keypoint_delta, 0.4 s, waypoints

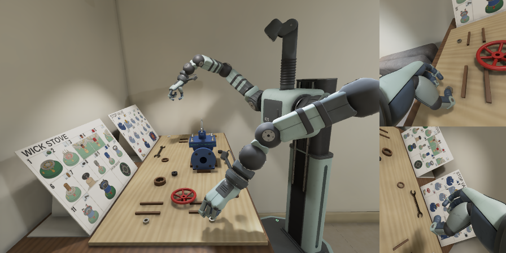R -86 117 1110, -1 100 0, -91 0 -41, 16, tips 14 20 91, 14 59 92, 5 37 62, -8 34 55. L 37 377 473, -21 94 27, 78 -1 63, 16, tips 14 -19 91, 14 -59 92, 5 -36 62, -8 -34 55. Base. Camera 417, -2 24 97, 100 6 0

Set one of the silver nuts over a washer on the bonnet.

R500500500500500500500500500t500500500i500500500m500500500r500500500 L504529497502501502495500496t500500500m500500500r500500500 B500500500
